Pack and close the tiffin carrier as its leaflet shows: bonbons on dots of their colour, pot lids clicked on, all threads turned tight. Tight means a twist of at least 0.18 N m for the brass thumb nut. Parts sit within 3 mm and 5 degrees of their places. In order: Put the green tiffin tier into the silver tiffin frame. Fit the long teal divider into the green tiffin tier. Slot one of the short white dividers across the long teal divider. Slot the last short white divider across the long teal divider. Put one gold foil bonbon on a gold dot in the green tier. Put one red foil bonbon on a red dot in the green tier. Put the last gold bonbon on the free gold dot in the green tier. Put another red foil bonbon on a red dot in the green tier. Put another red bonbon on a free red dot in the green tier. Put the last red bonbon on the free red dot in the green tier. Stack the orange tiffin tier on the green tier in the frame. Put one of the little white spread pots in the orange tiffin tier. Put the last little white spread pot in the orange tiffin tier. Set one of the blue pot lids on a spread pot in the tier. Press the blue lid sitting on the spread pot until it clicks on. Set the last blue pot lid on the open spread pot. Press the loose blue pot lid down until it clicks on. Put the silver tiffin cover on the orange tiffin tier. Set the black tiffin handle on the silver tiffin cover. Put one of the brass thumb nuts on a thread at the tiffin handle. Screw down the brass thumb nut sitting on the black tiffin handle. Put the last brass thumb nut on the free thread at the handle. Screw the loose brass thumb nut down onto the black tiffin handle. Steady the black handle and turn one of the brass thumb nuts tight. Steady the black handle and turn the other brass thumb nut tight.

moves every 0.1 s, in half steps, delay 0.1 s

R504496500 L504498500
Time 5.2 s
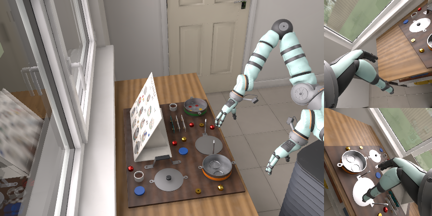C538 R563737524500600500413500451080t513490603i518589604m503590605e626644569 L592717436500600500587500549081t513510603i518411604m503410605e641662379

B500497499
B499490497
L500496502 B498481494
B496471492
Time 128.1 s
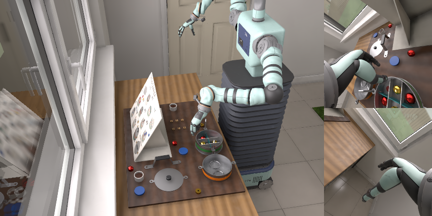C538 R533726750500600500401500488080t513490603i518589604m503590605e607632769 L526756529501600502558498582020t513484605i513438605m505464562e609700524

L438476418484470501500
L438482418484470501500
L447488430486472501500
L456494447488478501500
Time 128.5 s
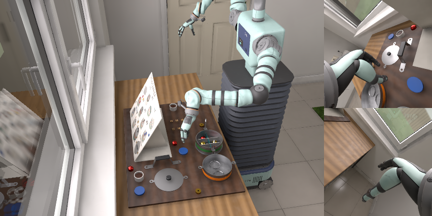C538 R533726750500600500401500488080t513490603i518589604m503590605e608632769 L510751509501600491534508594020t513484605i513438605m505464562e591704532

L471500486492488501500
L486508527
L490524561496498500500
L490538583
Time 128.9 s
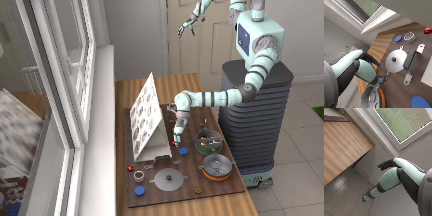C538 R533726750500600500401500488080t513490603i518589604m503590605e608632769 L504752508502599488527511596020t513484605i513438605m505464562e585705536

L491550589
L490558587e478534534
L490564585
L490564579
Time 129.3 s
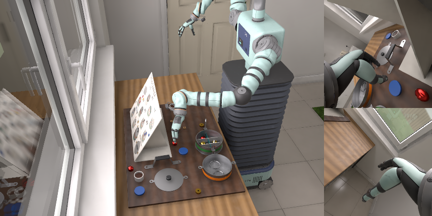C538 R533726750500600500401500488080t513490603i518589604m503590605e608632769 L502763526502599486526513596020t513484605i513438605m505464562e581713542

L495554563
L497538544
L500520524
hold
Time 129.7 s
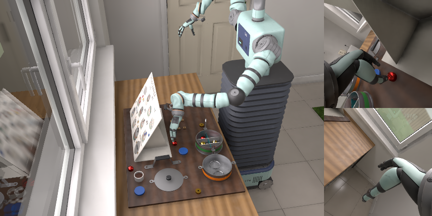C538 R533726750500600500401500488080t513490603i518589604m503590605e608632769 L500775540502599486526513596020t513484605i513438605m505464562e577720550

hold
hold
hold
L502512498502502502500
L502526498
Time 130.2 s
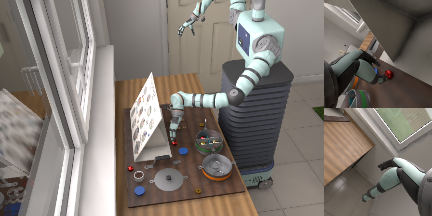C538 R533726750500600500401500488080t513490603i518589604m503590605e608632769 L500776541502599486526513596020t513484605i513438605m505464562e577720551

L502530500
L502528500
L502516500
hold
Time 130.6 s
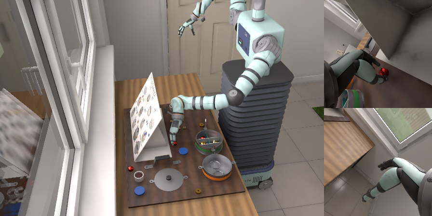C538 R533726750500600500401500488080t513490603i518589604m503590605e608632769 L500782541502599487527512596020t513484605i513438605m505464562e577722553

L504498500
Lt500496500i500502500
Lt500494500i500505500
Lt500494500
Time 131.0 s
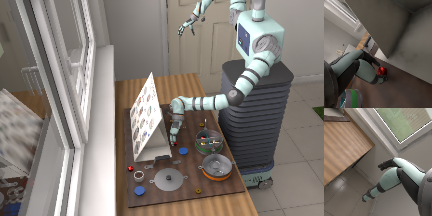C538 R533726750500600500401500488080t513490603i518589604m503590605e608632769 L500783541502599487527512595020t513483605i513438605m505464562e577723553

Lt500495500i500505500
Lt500495500i500505500
Lt500498499i500503499
L502494500t500497499i500504499m500500498
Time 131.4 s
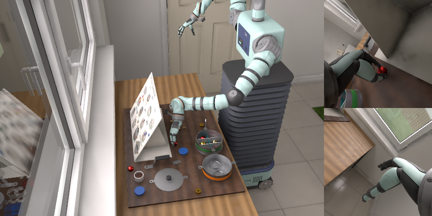C538 R533726750500600500401500488080t513490603i518589604m503590605e608632769 L500783541502599487527512595012t513478605i513442606m505464562e577723553

L502478502t500494499i500506499
L505462508500504500500m500500497
L512456527498514500500e514488475
L519456547498524500500i501505499m500500498
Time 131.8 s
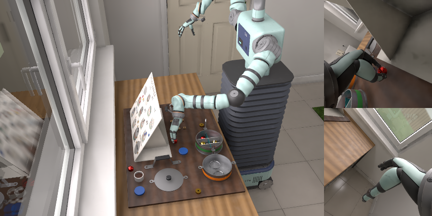C538 R533726750500600500401500488080t513490603i518589604m503590605e608632769 L501777544501599487532513594011t512477605i512443606m505464559e579721549

L525454560500532500500
L527450568500536500500
L527448572498538500500
L527448572498538500500
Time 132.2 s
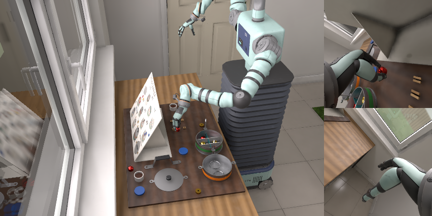C538 R533726750500600500401500488080t513490603i518589604m503590605e608632769 L506766558496599486555514582011t512477605i513443606m505464558e584720544

L527448572500536500500e507486485
L528448574500536498500e501484488
L528450574498538500500e500486494
L530452574498538500500e498488496
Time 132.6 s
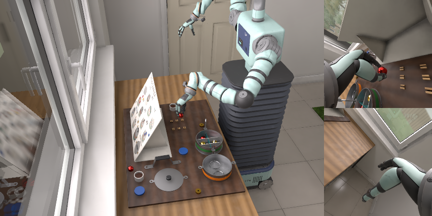C538 R533726750500600500401500488080t513490603i518589604m503590605e608632769 L511757572493599486573515567011t512477605i513443606m505464558e586718541

L530456576500538500500
L530460578500538500500
L530462580500538500500
L530468580500536500500
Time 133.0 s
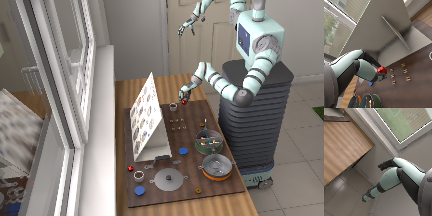C538 R533726750500600500401500488080t513490603i518589604m503590605e608632769 L518747591488598488590516540011t512477605i513443606m505464558e584716542

L527478570500532500500
L522488555500526500500
L514494529500514500500
L505496508
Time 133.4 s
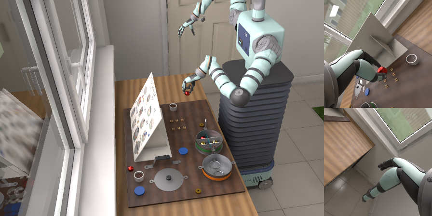C538 R533726750500600500401500488080t513490603i518589604m503590605e608632769 L523744602485598490596517523011t512477605i513443606m505464558e582717544

hold
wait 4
L504498498
hold
hold
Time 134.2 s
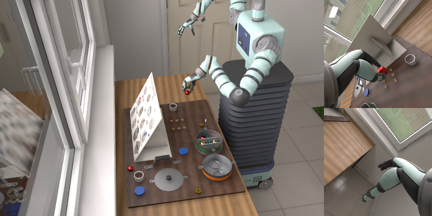C538 R533726750500600500401500488080t513490603i518589604m503590605e608632769 L523744603486598490596516523011t512477605i513443606m505464558e581717544

hold
B500502500
B500509500
B500519500
B500529500
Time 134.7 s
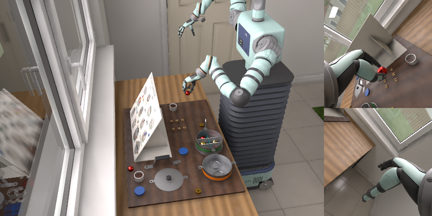C538 R533726748500600499401500488080t513490603i518589604m503590605e608632765 L523744600486598489596517523011t512477605i513443606m505464558e582717540

B500538500
B500546500
B500554500
B500559500
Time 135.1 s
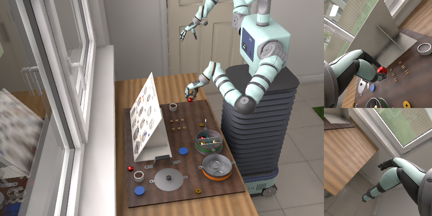C538 R536725730500600500401500488080t513490603i518589604m503590605e610632752 L525744582486598490596516523011t512477605i513443606m505464558e584717526

B500563499
B500566499
B500568500
B499568500
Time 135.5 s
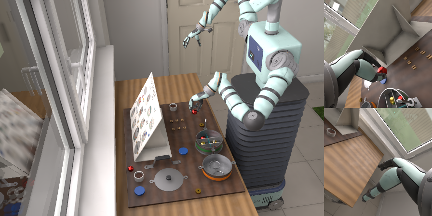C538 R539726703500600500401500488080t513490603i518589604m503590605e613632725 L529744555486598490596516522011t512477605i513443606m505464558e587717500

B499566500
B500562500
B500557500
B500552500
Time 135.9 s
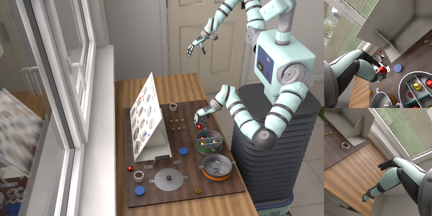C538 R543725670500600500401500488080t513490603i518589604m503590605e618632690 L533745523485598490596516523011t512477605i513443606m505464558e591717465

B500545500
B500536500
B500527500
B500517500
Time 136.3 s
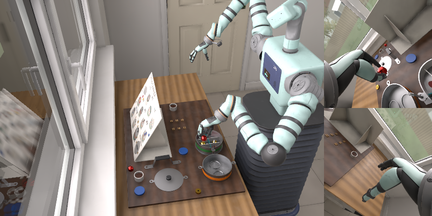C538 R545725655500600500401500488080t513490603i518589604m503590605e619632676 L535745507485598490596516523011t512477605i513443606m505464558e593717451

B500507500
hold
hold
hold
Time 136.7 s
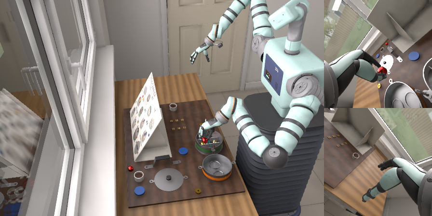C538 R545726653500600500401500488080t513490603i518589604m503590605e620632672 L535744506486598490596516522011t512477605i513443606m505464558e593717447

hold
hold
hold
hold
